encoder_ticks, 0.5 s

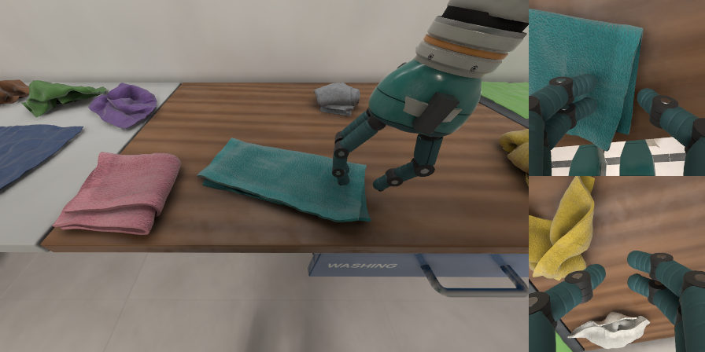R joints 66 95 -60 110 92 -72 -46, 435 -410 961, 17 1 -99, 18 98 4, 18, tips 0 -19 145, 12 17 147, -12 17 147. L joints 98 2 -88 69 -93 81 -19, 382 -145 841, 4 12 -99, -29 -95 -12, 35, tips 0 27 145, 12 -26 147, -12 -25 147. Torso joints 478. Base. Head 0 45. Camera 189 0 1034, 71 0 -71, 0 -100 0
2795,3132,1371,3303,3097,1224,1521,18,0,-19,145,12,17,147,-12,17,147,3167,2066,1045,2835,986,2974,1832,35,0,27,145,12,-26,147,-12,-25,147,478,0,0,2048,2049,2560

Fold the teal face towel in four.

2795,3132,1371,3303,3097,1224,1521,19,0,-18,145,12,18,147,-12,17,146,3151,2056,1032,2822,976,2960,1829,35,0,27,145,12,-26,147,-12,-25,147,478,0,0,2048,2049,2560
